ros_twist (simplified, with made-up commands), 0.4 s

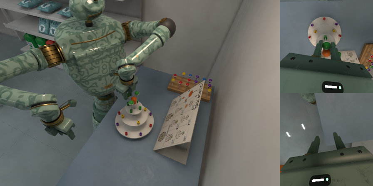R 428 -328 282, -1 2 -100, 84 54 0, 45. L 377 12 261, -7 2 -100, -26 97 4, 26. Base. Camera 856 -257 892, -54 39 -74, 58 81 1

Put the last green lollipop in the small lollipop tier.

right_twist: {linear: {x: 0.000, y: 0.000, z: 0.000}, angular: {x: 0.00, y: 0.00, z: 0.00}}
right_gripper: {position: 0.045}
left_twist: {linear: {x: 0.000, y: 0.000, z: 0.005}, angular: {x: 0.00, y: 0.00, z: 0.00}}
left_gripper: {position: 0.041}
cmd_vel: {linear: {x: 0.000, y: 0.000}, angular: {z: 0.000}}
